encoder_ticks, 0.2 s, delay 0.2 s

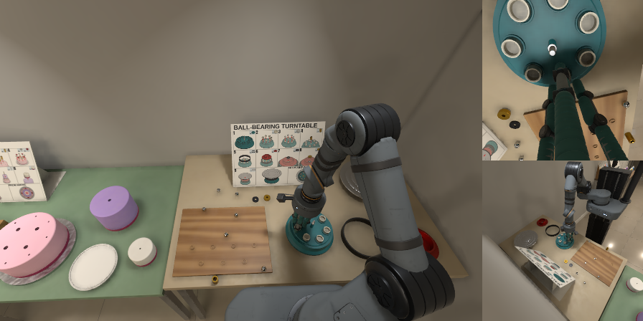R joints 63 -77 45 126 -2 10 71, 422 -67 79, 0 0 -100, -87 -50 0, 31. Torso joints 865. Base. Camera 20 166 878, 68 -2 -73, -3 -100 0
2765,1171,2563,3481,2025,2163,2856,31,865,0,0,2048

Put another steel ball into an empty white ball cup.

2695,1178,2507,3461,1999,2252,2900,40,864,0,0,2048
